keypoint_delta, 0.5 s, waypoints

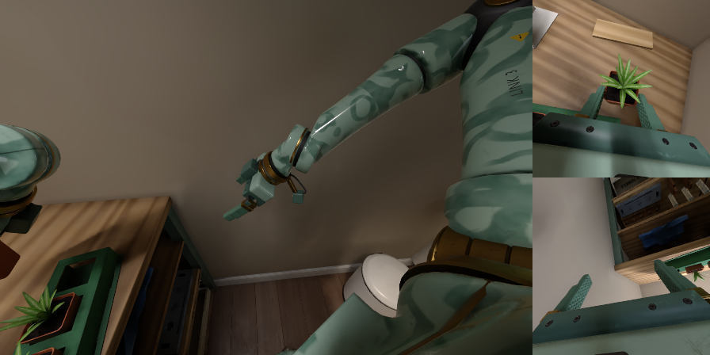R -75 334 299, -68 72 9, -12 1 -99, 110. L -460 275 130, -67 71 -23, -34 -1 94, 55. Base. Camera 430, 0 67 74, 100 0 0

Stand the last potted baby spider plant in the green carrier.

R500500500 L597528508503501497498501505 B500500500
